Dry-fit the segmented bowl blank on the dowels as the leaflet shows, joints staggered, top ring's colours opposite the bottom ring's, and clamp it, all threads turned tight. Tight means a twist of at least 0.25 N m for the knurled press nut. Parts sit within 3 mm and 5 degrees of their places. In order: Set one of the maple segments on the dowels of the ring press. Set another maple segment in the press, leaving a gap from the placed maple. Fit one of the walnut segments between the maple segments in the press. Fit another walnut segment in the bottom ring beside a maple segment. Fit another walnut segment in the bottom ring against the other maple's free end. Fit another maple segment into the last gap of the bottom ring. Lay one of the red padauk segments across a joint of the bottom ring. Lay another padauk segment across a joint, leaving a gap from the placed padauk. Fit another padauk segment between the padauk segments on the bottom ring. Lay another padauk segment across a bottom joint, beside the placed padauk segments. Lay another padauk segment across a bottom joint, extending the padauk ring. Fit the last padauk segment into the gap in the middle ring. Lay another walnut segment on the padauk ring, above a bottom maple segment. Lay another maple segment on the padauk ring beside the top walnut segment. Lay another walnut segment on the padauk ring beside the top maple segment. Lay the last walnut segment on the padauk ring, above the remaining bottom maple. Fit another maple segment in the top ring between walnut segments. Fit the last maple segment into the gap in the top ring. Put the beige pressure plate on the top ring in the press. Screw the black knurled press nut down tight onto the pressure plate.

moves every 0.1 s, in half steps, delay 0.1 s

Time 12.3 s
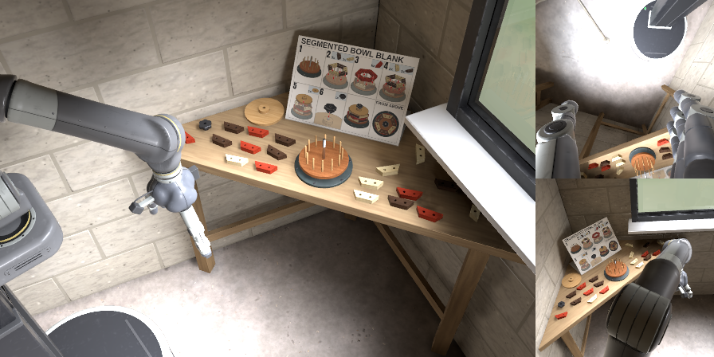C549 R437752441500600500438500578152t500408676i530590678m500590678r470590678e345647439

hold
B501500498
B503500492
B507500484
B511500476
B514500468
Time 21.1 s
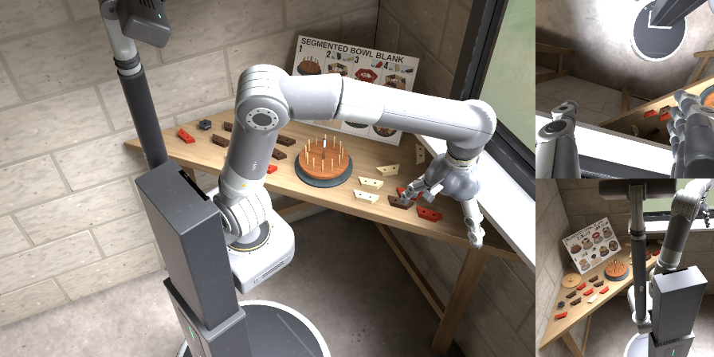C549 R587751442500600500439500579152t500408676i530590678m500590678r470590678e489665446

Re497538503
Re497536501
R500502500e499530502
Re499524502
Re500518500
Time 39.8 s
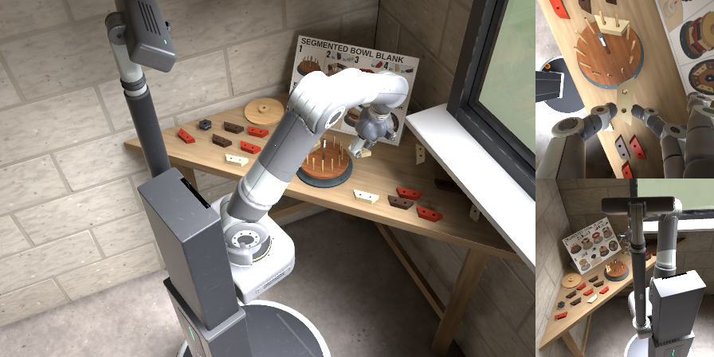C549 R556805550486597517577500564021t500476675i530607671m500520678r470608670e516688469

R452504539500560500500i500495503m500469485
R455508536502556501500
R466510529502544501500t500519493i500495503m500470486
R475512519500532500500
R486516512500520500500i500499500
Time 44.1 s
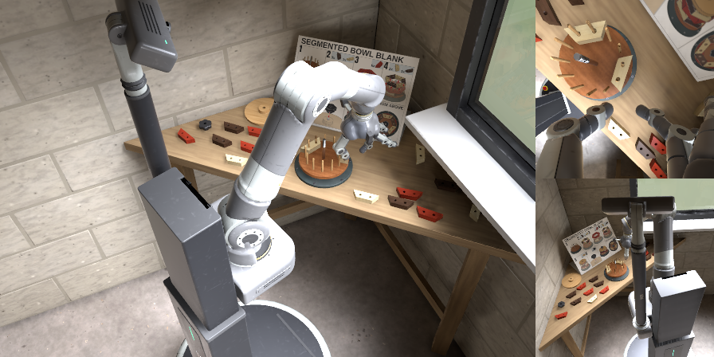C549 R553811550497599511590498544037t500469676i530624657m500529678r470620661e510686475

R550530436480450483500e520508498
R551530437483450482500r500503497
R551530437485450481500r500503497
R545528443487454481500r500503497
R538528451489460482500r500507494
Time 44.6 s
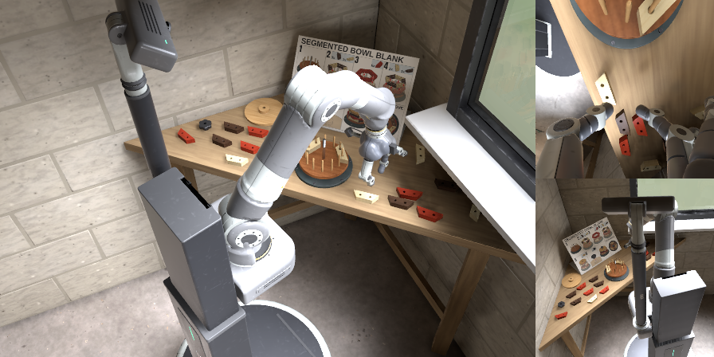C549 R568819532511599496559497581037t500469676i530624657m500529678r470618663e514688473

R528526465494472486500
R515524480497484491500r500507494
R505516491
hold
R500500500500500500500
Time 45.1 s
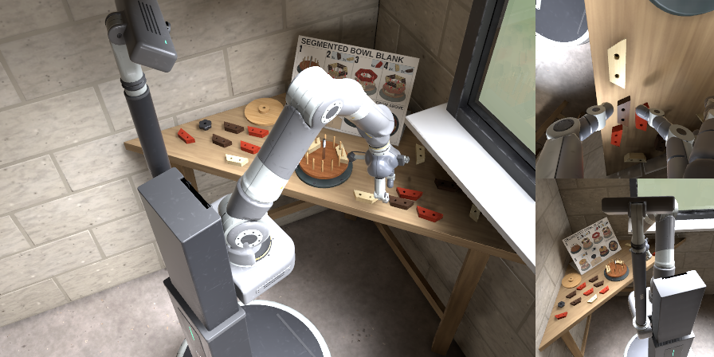C549 R575826524522597495538496592037t500469676i530624657m500529678r470624657e515688473

hold
hold
hold
R484512505
R470526509500498500500
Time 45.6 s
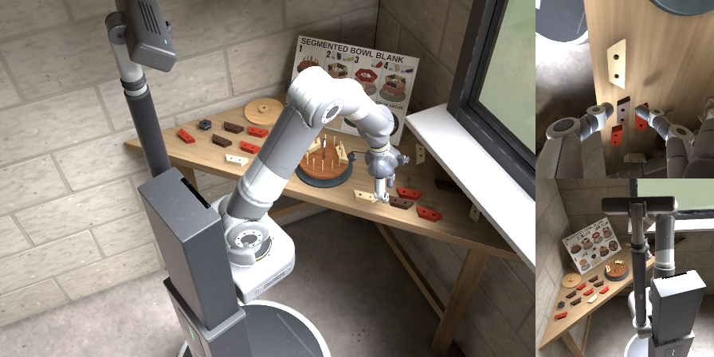C549 R574826524522597495538496592037t500469676i530624657m500529678r470625657e515688473

R477532507
R495532503
R512524495
R524512491
R529502488
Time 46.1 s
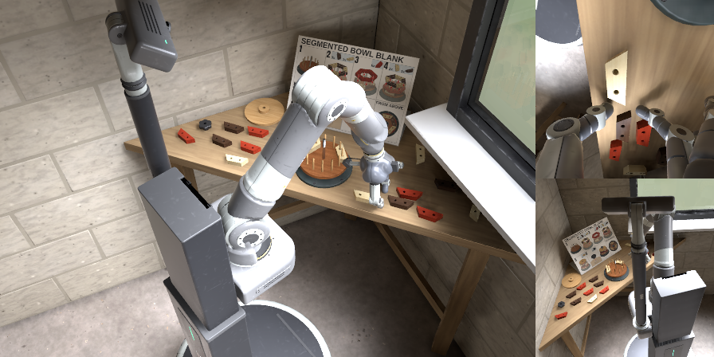C549 R572833524522597495537497593037t500469676i530624657m500529678r470625657e518690477

R529502488
R531502489
R529502488
R522502490
R513502493
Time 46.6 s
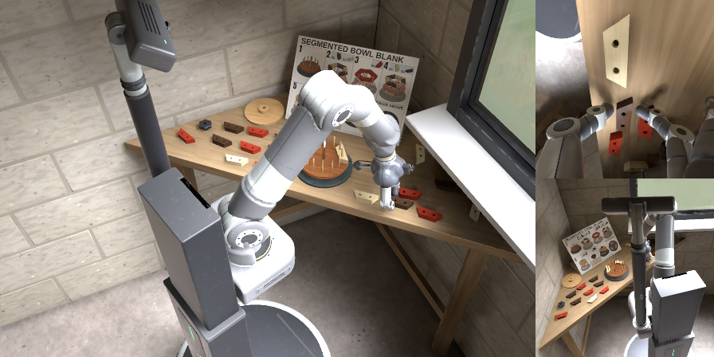C549 R580833521522597495537497593036t500469676i530624657m500529678r470625657e522692475

R505502497
hold
hold
R503502499t500504500m500493500
R504504499m500490500
Rt500504500m500495500
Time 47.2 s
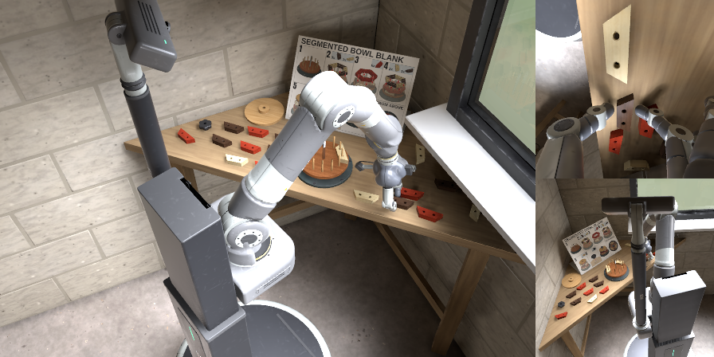C549 R581833521522597495537497593032t500471675i530624657m500526678r470625657e522693475

Rt500504500m500495500
Rt500504500
hold
R502500501t500505499i500499501m500492497r500499500
R501482503t500516494i500495505m500475489r500496503
R496458505t500525489i500493506m500461479r500493506
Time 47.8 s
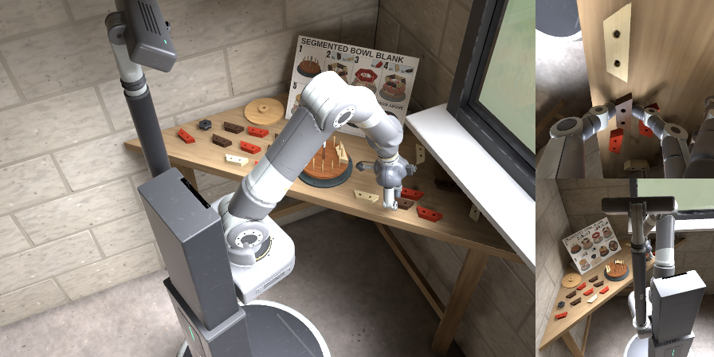C549 R581833521522597494537497593023t500474676i530624657m500520678r470623658e523693475

R484434518t500521491i500493506m500468484r500492506e462474482
R468426534t500515495i500492506m500477490r500492506e453472489
R450436558500502500500t500512496i500492506m500480492r500492506e456478507
R431454579t500515495i500492506m500475489r500492505
R422466589t500518493i500492505m500471486r500492505
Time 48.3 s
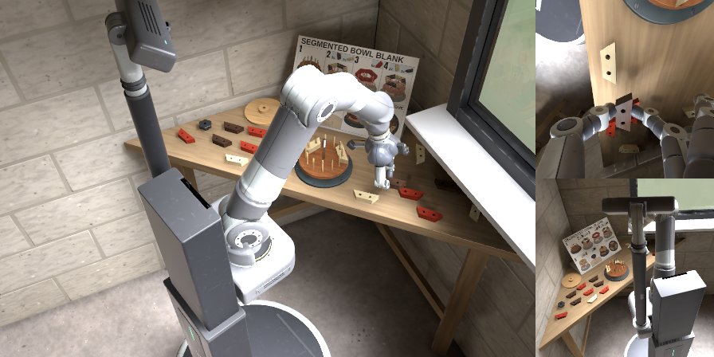C549 R572816531522597495538496592021t500475675i530613667m500519677r470613666e512686473

R422470589t500521492i500492505m500467484r500492505
R422472587t500524490i500494504m500464481r500492505
R424472587t500526489i500493504m500460478r500492505
R424472587i500495502m500461478r500492504
R425474583500502500500i500498501
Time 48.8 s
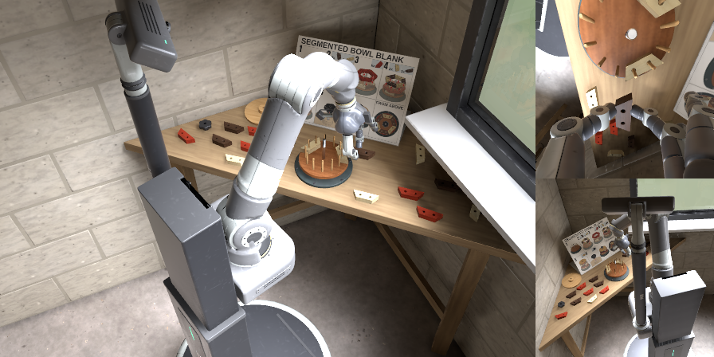C549 R551808555522597495538496592020t500475675i530602673m500518677r470600674e505685481

R428474582i500498501m500462479e501512538
R431478579i500496502r500497501
R441500567t500525489i500497501
R454520553
R473530531t500522491i500498501m500466482
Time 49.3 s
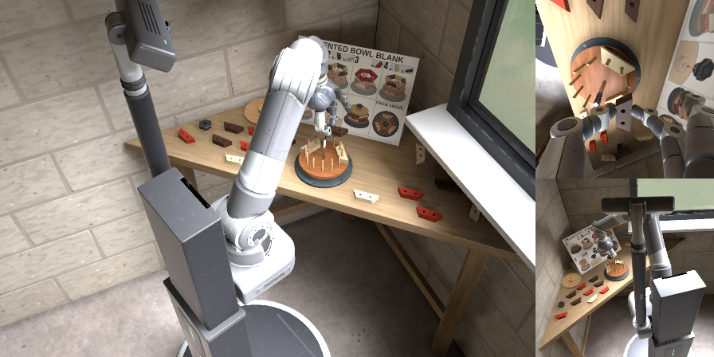C549 R532805576522597494539497592020t500475675i530597675m500518677r470594676e505689493

R490528512t500517493i500496502m500472487r500498501
R497516501r500499501
Rt500512496i500497501m500480492r500498501
Rt500511497m500482493r500499500
Rr500500499
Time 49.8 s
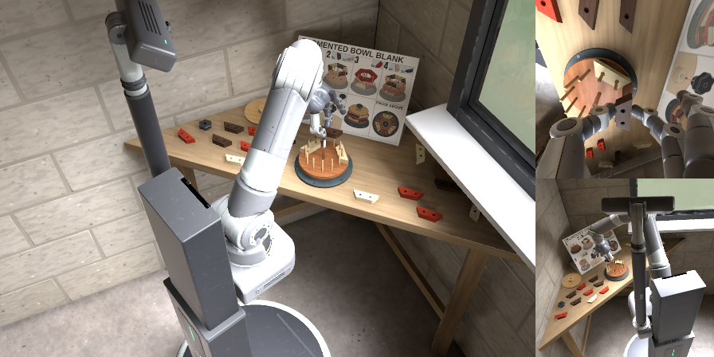C549 R530809579522597494539496592021t500474675i530593677m500519677r470593677e506692498

Ri500501499
hold
hold
R502502501499504497500
R503506503499506496500
R503514503t500513495m500481492r500501500
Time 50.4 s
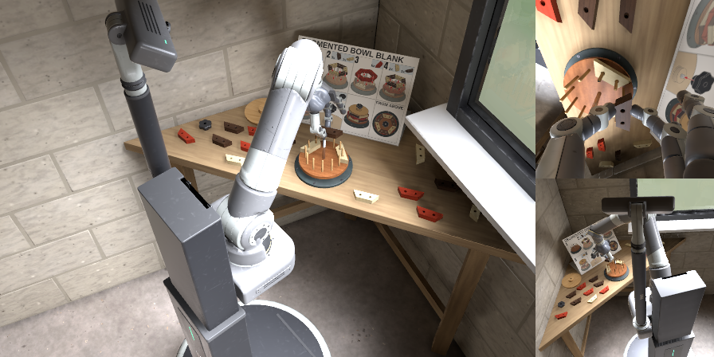C549 R530809578523597494540496592021t500474675i530594676m500519677r470593676e506692498

R502518501t500512496m500483493
R501524498
R500532500
R501534503
R501532503t500513496m500480492
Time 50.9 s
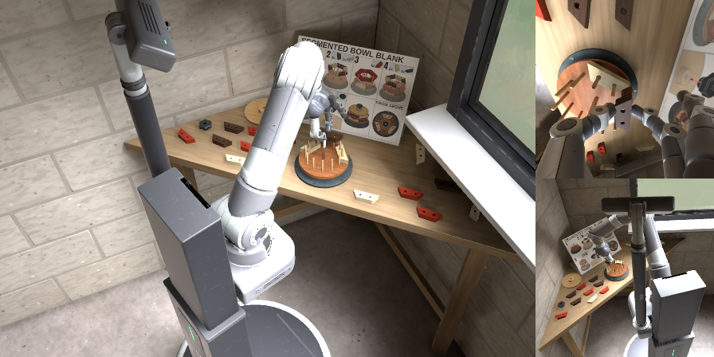C549 R530815579524597493541496591021t500474675i530594676m500519677r470594676e508694501

R500532500
R502532501t500515495m500478491
R502522501t500509497i500498501m500486495r500498501
R500512500t500507498i500499501m500490496r500499501
Rt500508498m500488496
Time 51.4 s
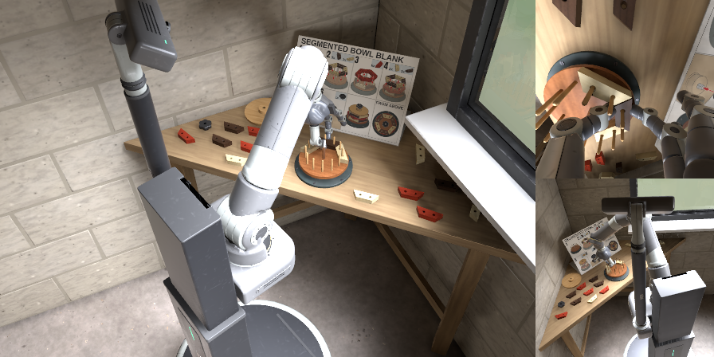C549 R530823579524597493541496591021t500474675i530594676m500518677r470594676e510697505

Rt500509497i500501500m500487495r500501500
Rt500510497m500485494
Rt500511496m500483493
R501506503500500500500t500509498m500486495
R501504503t500503499m500495498
Rt500499500m500501500
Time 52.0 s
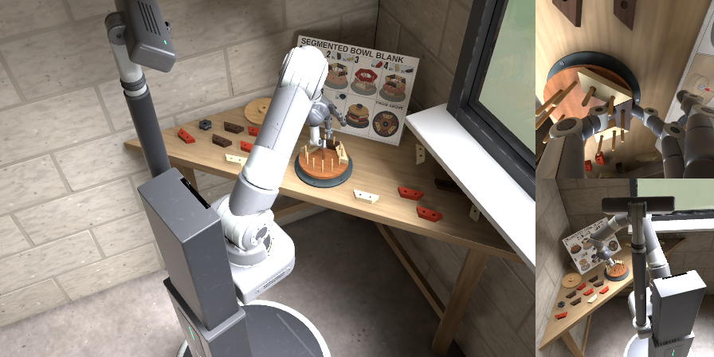C549 R530824579524597493541497591022t500474675i530594677m500519677r470594677e510697505

R500502500t500498500m500503500
R500496500t500497500m500504500
R500480500t500496500m500504500
R498460499t500496500
R480444498503504505500t500498500i500504498m500504500r500504498e491478470
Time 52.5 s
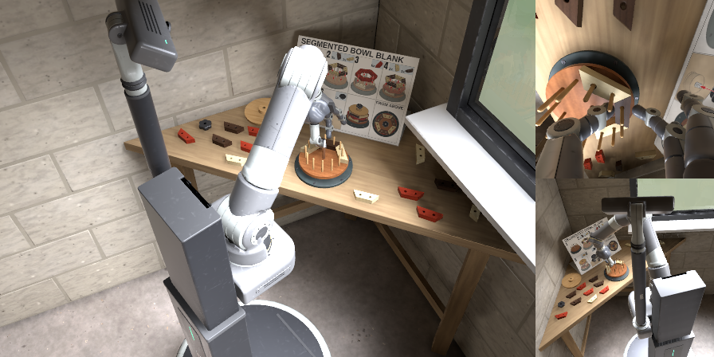C549 R530821579524597493541496591030t500470675i530594677m500523678r470594677e509696504

R461440496507508513500t500500501i500516491m500504500r500516491
R443454495509512519500i500517491m500504500r500523486
R427472494511516524500i500516490r500522486
R420488494515516526500i500515489r500516489
R419500491515516526500i500513490r500509493
